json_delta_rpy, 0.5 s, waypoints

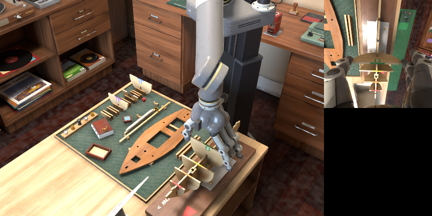R 418 532 992, -5 2 -100, -38 92 4, 136, tips 0 -82 176, 30 94 177, 0 77 178, -30 95 176. Base. Camera 888 1158 1806, -34 -69 -64, -89 46 -2

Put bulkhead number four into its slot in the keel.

{"arm": {"position": {"x": 0.3, "y": 1.0, "z": -38.7}, "grip": 0.79, "thumb": {"thumb_x": 0.0, "thumb_y": 8.9, "thumb_z": 2.2}, "index": {"index_x": 0.0, "index_y": 0.4, "index_z": -0.3}, "middle": {"middle_x": 0.0, "middle_y": -12.7, "middle_z": 2.8}, "ring": {"ring_x": 0.0, "ring_y": 0.4, "ring_z": -0.2}}, "base": {"forward": 0.3, "left": 0.0, "turn_left": 0.0}}
